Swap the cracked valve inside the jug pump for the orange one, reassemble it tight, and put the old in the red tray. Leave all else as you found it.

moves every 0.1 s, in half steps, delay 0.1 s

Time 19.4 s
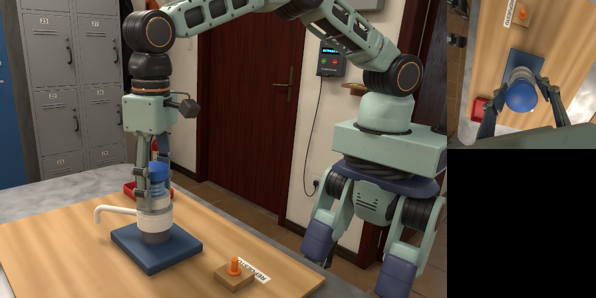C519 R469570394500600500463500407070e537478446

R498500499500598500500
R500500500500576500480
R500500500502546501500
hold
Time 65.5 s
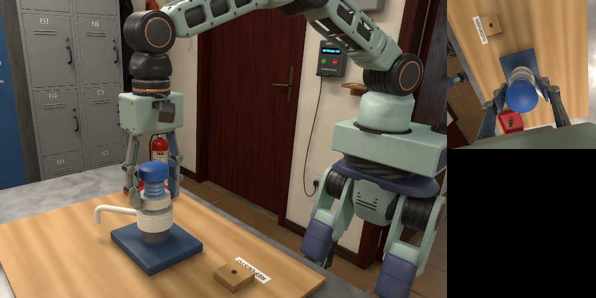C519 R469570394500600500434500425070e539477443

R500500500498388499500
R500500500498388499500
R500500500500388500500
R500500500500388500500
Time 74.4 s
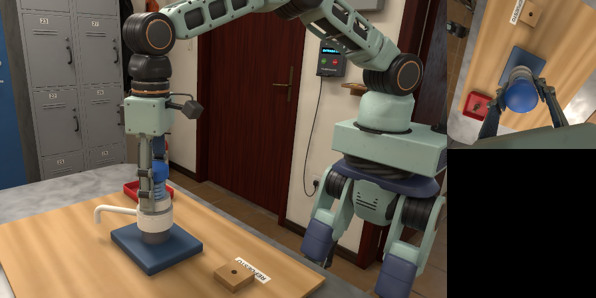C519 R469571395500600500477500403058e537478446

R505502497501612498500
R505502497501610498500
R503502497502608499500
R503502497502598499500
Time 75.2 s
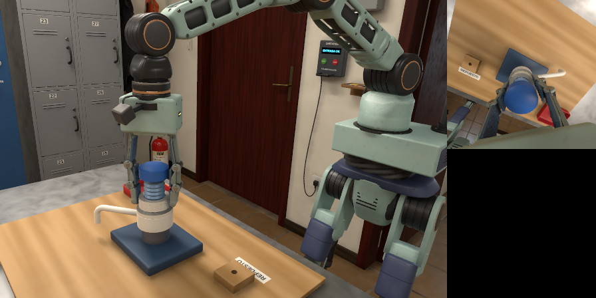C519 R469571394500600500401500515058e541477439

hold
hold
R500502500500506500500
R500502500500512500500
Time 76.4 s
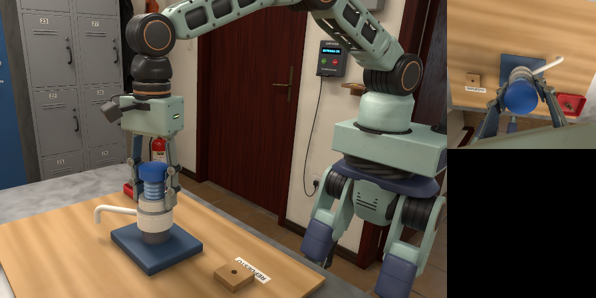C519 R469571394500600500409500542058e542476438

hold
hold
hold
hold
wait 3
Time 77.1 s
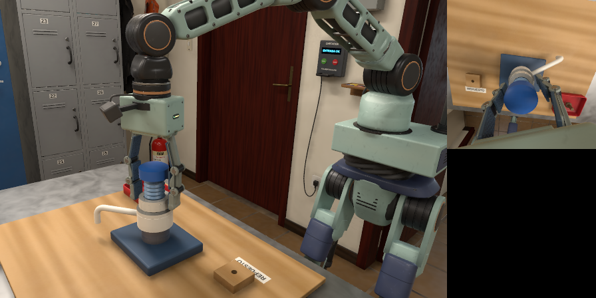C519 R469571394500600500409500542077e542476438

R501492498
R500480500
R500458500
R500436500
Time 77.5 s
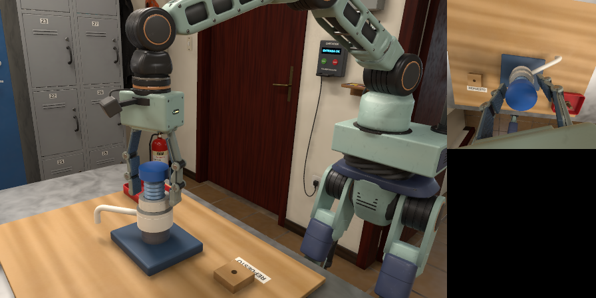C519 R469568394500600500410500543078e542476438

R500420500499500502500
R500412500498500506500
R505422504495500511500
R516440511489500516500
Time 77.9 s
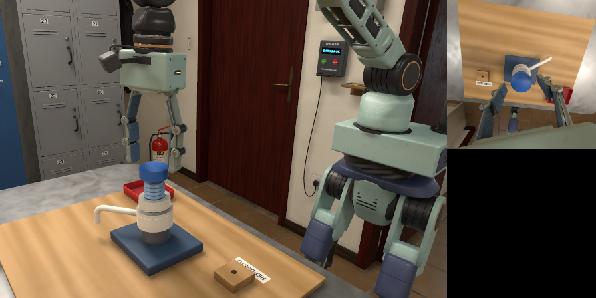C519 R469551394496600498410497543078e546470440

R528458518485500523540
R539470523484500529540
R548478528483500531540
R552480531483500531540
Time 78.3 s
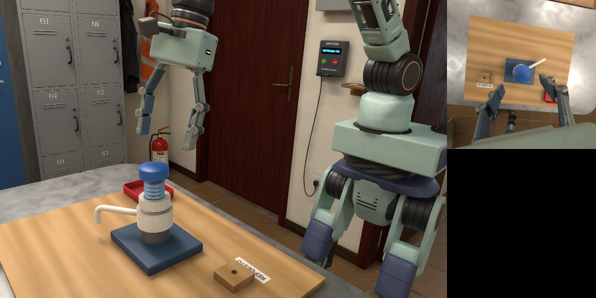C519 R476542398478597487411485544095e561450448

R547484527485500525536
R536490520489498518500
R520496512494498509500
hold
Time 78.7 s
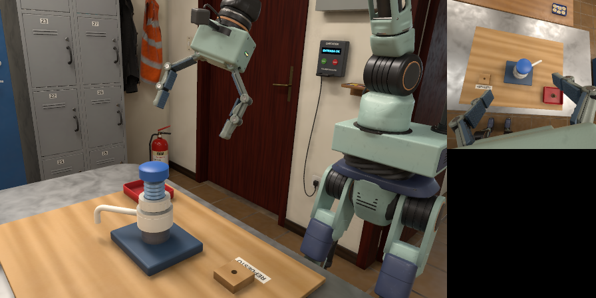C519 R485539404461589477414474545138e579438459

hold
hold
hold
hold
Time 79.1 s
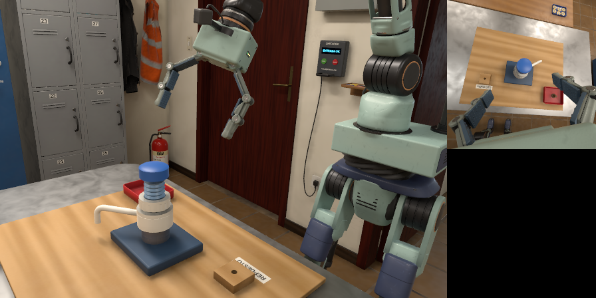C519 R485539404461589477414475545138e580437460

hold
hold
hold
hold
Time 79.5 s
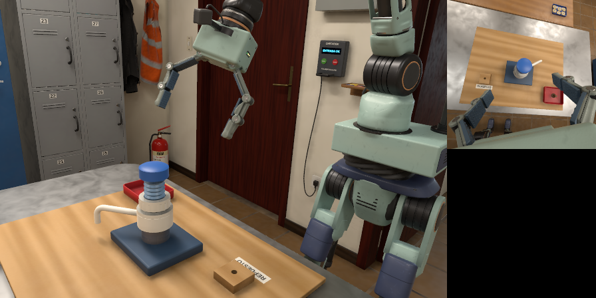C519 R485539404461589477414475545138e580437460

hold
hold
hold
hold
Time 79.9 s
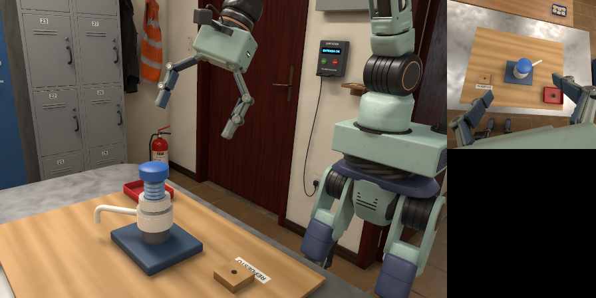C519 R485539404461589477414475545138e580437460

done
